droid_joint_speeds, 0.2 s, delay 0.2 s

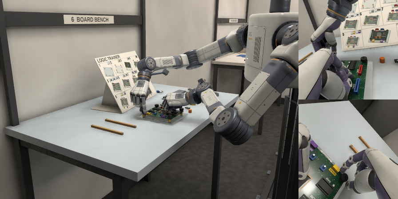R joints 55 42 -62 88 87 -60 -37, 569 -146 39, 0 0 -100, 33 95 0, 1, tips 2 36 124, 29 60 126, 7 45 69, -9 41 62, -22 39 56. L joints 38 8 -84 104 -21 -67 98, 450 -180 30, 31 -51 -80, -92 5 -39, 0, tips 21 -44 81, 17 -50 125, 6 -44 74, -10 -40 66, -22 -39 59. Torso joints 674. Base. Camera 573 1091 433, -3 -96 -27, -100 3 0

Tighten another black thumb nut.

[0.00, 0.01, 0.00, 0.01, 0.00, 0.00, 0.00, 1.00, 0.009, -0.005, -0.001, -0.004, 0.005, -0.001, 0.000, 0.000, 0.000, 0.000, 0.000, 0.000, 0.000, 0.000, 0.000, 0.00, 0.00, 0.00, 0.00, 0.00, 0.00, 0.00, 1.00, 0.000, 0.000, 0.000, 0.000, 0.000, 0.000, 0.000, 0.000, 0.000, 0.000, 0.000, 0.000, 0.000, 0.000, 0.000, 0.000, 0.000, 0.000, 0.00]
